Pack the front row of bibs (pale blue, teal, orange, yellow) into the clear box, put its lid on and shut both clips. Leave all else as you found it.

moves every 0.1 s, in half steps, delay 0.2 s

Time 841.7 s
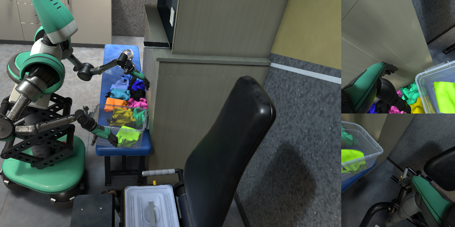C536 R437769533499600500598501520096t515488623i521606624m504606625r487607622l472604602e337722491 L472748643499600500402500480096t515512623i521394624m504394625r487393622l472396602e383743672

hold
B500502500
B499509501
B497518503
B496528505
B494536506
B493544507
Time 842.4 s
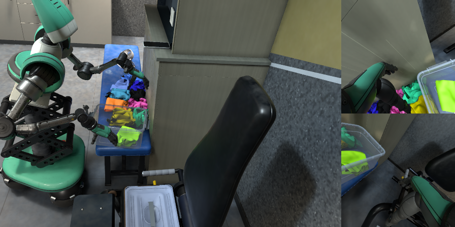C536 R436769539499600500598501520096t515488623i521606624m504606625r487607622l472604602e336722498 L469748650499600501402500479096t515512623i521394624m504394625r487393622l472396602e380743678

B492550508
B492556509
B491560510
B491564510
B490566510
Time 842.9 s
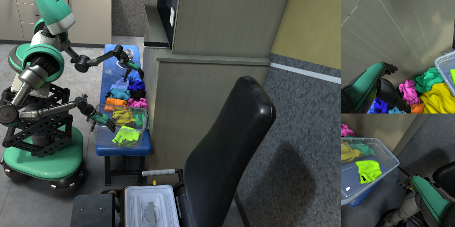C536 R428769568499600500597501523096t515488623i521606624m504606625r487607622l472604602e329722523 L458748680499600500403500477096t515512623i521394624m504394625r487393622l472396602e369743705

B490566510
B490564511
B490562511
B491559510
B492554508
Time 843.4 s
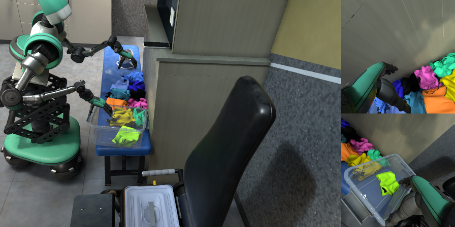C536 R417769604499600500596501527096t515488623i521606624m504606625r487607622l472604602e320722555 L443748717499600500404500473096t515512623i521394624m504394625r487393622l472396602e353743738

B493548507
B494541507
B495533506
B497524504
B498514502
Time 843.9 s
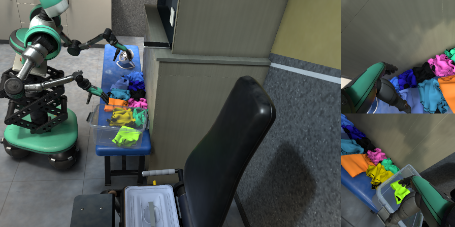C536 R408769629499600500596501530096t515488623i521606624m504606625r487607622l472604602e313722577 L431748742500600500405500470096t515512623i521394624m504394625r487393622l472396602e340743762

hold
hold
hold
hold
hold
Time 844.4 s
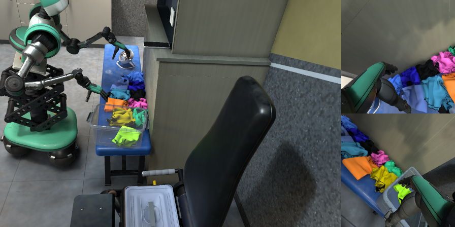C536 R407769632499600500595501530096t515488623i521606624m504606625r487607622l472604602e312722580 L430748745499600500405500470096t515512623i521394624m504394625r487393622l472396602e339743765

R511496520500498500500t500503501i500497501m500497500r500497500l500498501 L489500515t500497501i500503501m500503500r500503500l500502501e491498522
R524492541500496500500t500508501i500492501m500491500r500491500l500494503 L477500531t500492501i500508501m500509500r500509500l500506503e478496545
R533486571500494500500t500512501i500489501m500488500r500488500l500492504 L462502554t500488501i500511501m500512500r500512500l500508504e458502554
R532482593500492500500t500511500i500489500m500488500r500488500 L449504570t500488500i500511500m500512500r500512500
R527482605500492500500t500505501i500498500m500499500r500495500l501495502 L442506581500502500500t500490501i500504501m500502500r500505500l501505502
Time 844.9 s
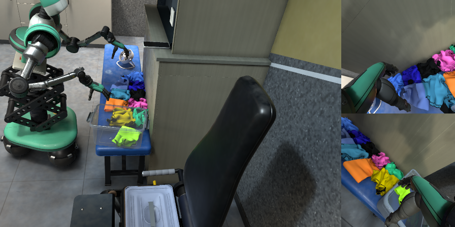C536 R411768640499600500595501532086t515496625i521597626m504598625r488598622l472599605e322725580 L426748751500600500405500470086t515504625i521403626m504402625r488402622l472401605e334742772

R519484609502492498500t501520501i500490501m500495500r500497500l501496502e602538533 L440504583t500499500i500501500m500501500l501504502
R513492612502490498500t500504500i500499500m500499500e586550552 L440502583500502500500t500494500i500502500m500502500r500502500
R511504612502488500500t501516499i500491500m500494500l500498501e575556569 L440502583t501480499i500511500m500507500r500502500l500502501
R513516612502488500500t499492499i500503499m500499500l500499500 L440504583t500501500i500501500m500503500
R515526609502490500500i500502499 L440504583500502500500
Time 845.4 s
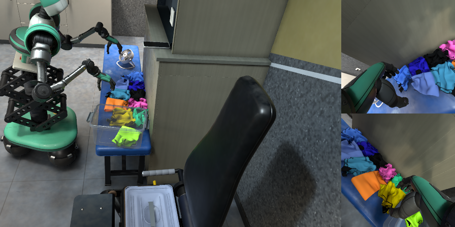C536 R416766668499600499592501540063t516511625i521588626m504591625r488591622l473593608e347736589 L410749773500600500404500471064t515490625i521411626m504409625r488409622l473407608e316744783

R519534607502490498500 L442504581i500496499
R521540605502490498500i500501500 L445504577m500499500
R521542603502490500500 L457502562
R521544603500490500500 L468502544500500500500
R523544603500490498500 L483500523
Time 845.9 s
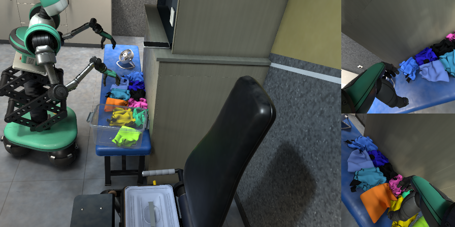C536 R421775696499600500587501549071t514504625i521590625m504590625r488591622l473589609e359747612 L396750792500600500404500472071t515497625i521410625m504410625r488409622l472408608e298741789

R523544601502490498500
R523542599502490500500
R522540595502490500500
R518532577
R511524556502496500500e520490539
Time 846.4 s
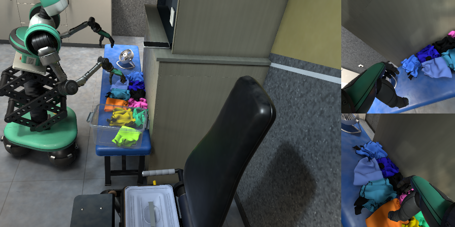C536 R427786722500600499582501557071t514504625i521590625m504590625r488591622l473589609e366749635 L394750795500600500404500472072t515497625i521410625m504410625r488409622l472408608e296741790

R505514528e515492513
hold
R500502498502500500500
hold
R500502500 L500502500
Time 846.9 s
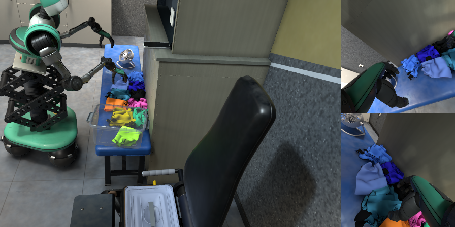C536 R428789730500600500581500558071t514504625i521590625m504590625r488591622l473589609e369748640 L394750795500600500404500472072t515497625i521410625m504410625r488409622l472408608e296741790

R498516500e486522507 L500516500e498508506
R498536498e477550515 L500536500498500502500e499526512
R498554498498500502500e473572517 L500552500e499542514
R500554500e477576519 L500552500e499546514
R502542500500500500500e479572519 L500544500e499546516
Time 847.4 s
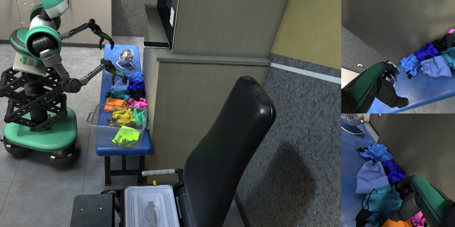C536 R428796729499600499581501558071t514504625i521590625m504590625r488591622l473589609e365756642 L394757795499600499404499472072t515497625i521410625m504410625r488409622l472408608e295746791

R502528498e483570517 L498528498e505542520
R502506500502500498500e485548519 L500508498502500498500e505524518
R502494500e489520513 L500496500
R502488502500500498500
R498500500
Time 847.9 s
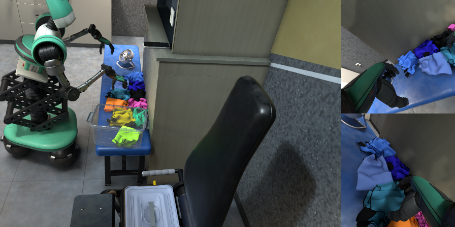C536 R429802729499600500581500558071t514504625i521590625m504590625r488591622l473589609e361770647 L394764795500600500404500472072t515497625i521410625m504410625r488409622l472408608e296754795

hold
Ri500499500m500499500r500499500l499501500
R498520500t501504500i500495500m500495500r500495500l499497500e507498488 L500500500
R498544500e521494473
R500566500t500504500i500495500m500495500r500495500l500497500e531492467
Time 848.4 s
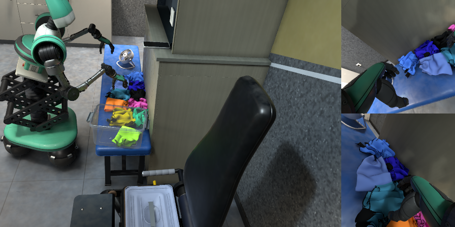C536 R428803730500600500581500558069t515504625i521588625m504589625r488590622l473588609e361770646 L394763795500600500404500472072t515497625i521410625m504410625r488409622l472408608e295753795

R500576500t500504500i500495500m500495500r500495500l500496500e531490469
R500570500t500504500i500495500m500495500r500495500l500496500e527490477
R500554500t500504500i500495500m500495500r500495500l500496500e523490485
R498534500t500504500i500495500m500495500r500495500l500496500e516494491
Rt500504500i500495500m500495500r500495500l500496500
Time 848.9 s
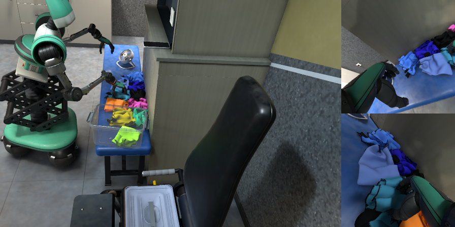C536 R429820730500600499581500558055t515511625i521581625m504581625r488581622l473581609e369767640 L394763795500600500404500472072t515497625i521410625m504410625r488409622l472408608e295753795

Rt500504500i500495500m500495500r500495500l500496500
Rt500504500i500495500m500495500r500495500l500496500
R500502500t500505500i500495500m500495500r500495500l500496500
Rt500505500i500495500m500495500r500495500l500496500
Rt500505500i500495500m500495500r500495500l500496500
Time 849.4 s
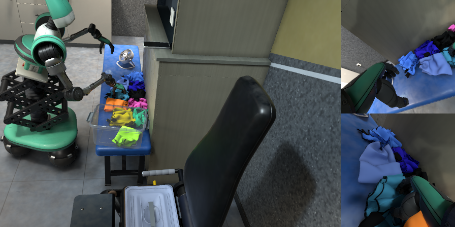C536 R429822729500600500581500558043t515515625i521574625m504573625r488574622l473575609e370767639 L394763795500600500404500472072t515497625i521410625m504410625r488409622l472408608e295754795

Rt500505500i500494500m500495500r500495500l500495500
Rt501506500i500494500m500495500r500495500l500495500
R500502500t501506500i500494500m500495500r500495500l500495500
R500504500502500500500t501507500i500493500m500495500r500494500l500495500
R500506500t500507500i500493500m500495500r500494500l500494500
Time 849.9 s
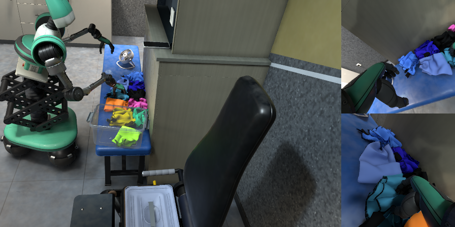C536 R429822729500600500581500558031t515520625i521567626m504566625r488567622l472568609e370767639 L394763795500600500404500472072t515497625i521410625m504410625r488409622l472408608e295754795

Rt500505499i500492499m500495500r500494500l500494500
Rt501503499i500491499m500495500r500494500l500494500
R498506498i500491499m500495500r500494500l500494500
Ri500495499m500495500r500494499l500494500
Ri500498499m500494500r500494499l500494500
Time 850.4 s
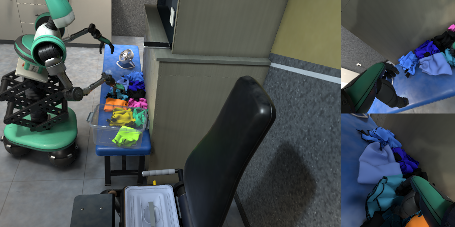C536 R429822730500600501581499558025t514520625i521560627m504558626r488558622l472558610e370767639 L394763795500600500404500472072t515497625i521410625m504410625r488409622l472408608e295754795

Rm500494500r500494499l501494500
Rm500494500r500495500l501494499
Rm500496499r500495500
Rt502520496i499490497m500495497r500497500l500500499
Rt503535489i499482493m501492495l500501500
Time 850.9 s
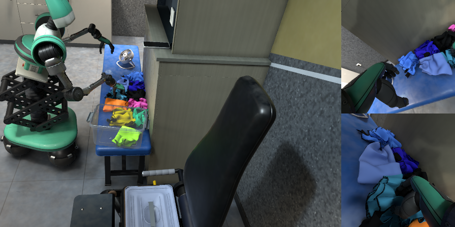C536 R429822730500600501581499558022t515519625i521559626m504553626r487551622l473550609e370767639 L394763795500600500404500472072t515497625i521410625m504410625r488409622l472408608e295754795

Rt505546481i498476489m501489494
Rm501489494r500497499l500499501
Rt505539482i498481491m500488494r500496499l500498500
Rt505539481i498480491m500487494r502493497
Rt505540481i498479491r502492496
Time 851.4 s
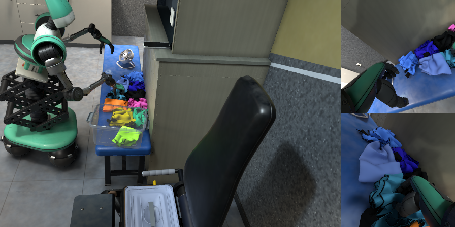C536 R429822730500600501581499558006t515530623i521551624m507551625r487551623l472550609e370767639 L394763795500600500404500472072t515497625i521410625m504410625r488409622l472408608e295754795

Ri499479490m499486494
Rt505542480i499478489m502486493r501494497
Ri498478489
Rm501486493
R498502498t505543479i498477489
